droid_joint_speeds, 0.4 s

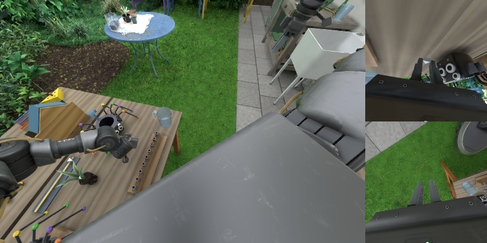R joints -15 129 -16 77 -56 48 -119, 395 -704 426, 12 7 -99, -54 84 0, 16. L joints 72 14 -115 99 -49 -59 125, 536 82 50, 62 -6 -78, 51 79 34, 18. Torso joints 835. Base. Camera 110 -36 718, 46 -28 -84, -51 -86 0

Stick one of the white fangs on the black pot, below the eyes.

[0.00, 0.00, 0.00, 0.00, 0.00, 0.00, 0.00, 0.85, 0.13, -0.18, -0.06, -0.14, -0.36, 0.26, -0.29, 0.91, 0.000, 0.000, 0.000, 0.000]
